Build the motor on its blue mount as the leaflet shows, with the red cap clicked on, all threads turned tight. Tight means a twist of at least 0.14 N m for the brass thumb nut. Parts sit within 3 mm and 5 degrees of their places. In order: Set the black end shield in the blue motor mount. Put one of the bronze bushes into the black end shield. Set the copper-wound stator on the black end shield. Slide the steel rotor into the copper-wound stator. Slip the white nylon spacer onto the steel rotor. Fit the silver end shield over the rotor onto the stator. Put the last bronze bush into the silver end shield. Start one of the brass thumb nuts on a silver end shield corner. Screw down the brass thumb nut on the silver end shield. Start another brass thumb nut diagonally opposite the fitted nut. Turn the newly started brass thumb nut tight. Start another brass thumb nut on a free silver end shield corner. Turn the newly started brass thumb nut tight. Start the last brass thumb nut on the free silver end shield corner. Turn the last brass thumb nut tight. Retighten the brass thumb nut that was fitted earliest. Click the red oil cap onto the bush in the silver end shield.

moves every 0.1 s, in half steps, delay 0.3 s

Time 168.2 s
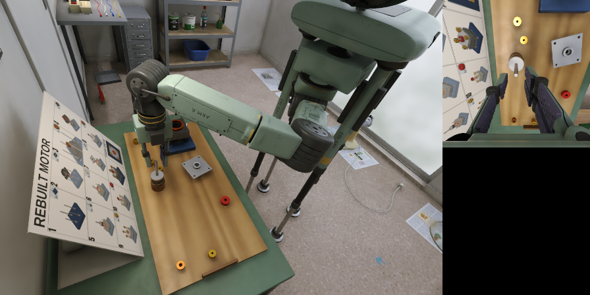C545 R471628358500600500590500543030e558583340

R500520500
R500512500
hold
hold
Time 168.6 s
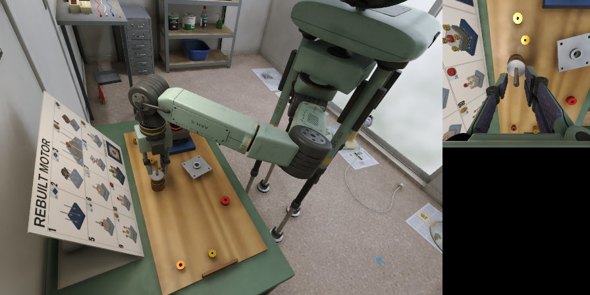C545 R471635358500600500590500543030e558586339

R500500500500500500484
hold
hold
hold
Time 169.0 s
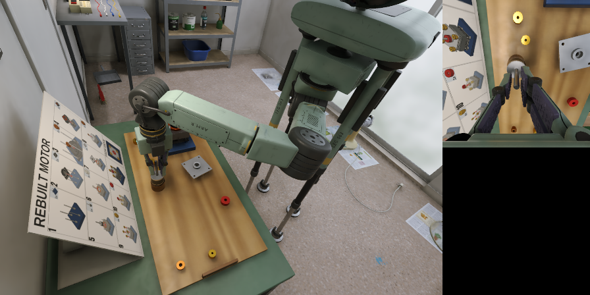C545 R471636358500600500590500543016e558587339

hold
hold
hold
hold
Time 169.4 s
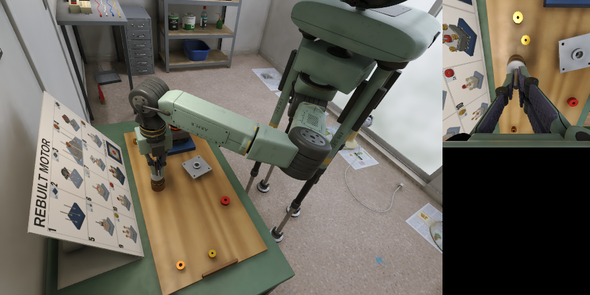C545 R471636358500600500590500543007e558587339

R500474500
R501446502
R503418515
R505410533
R507422562
R510444584
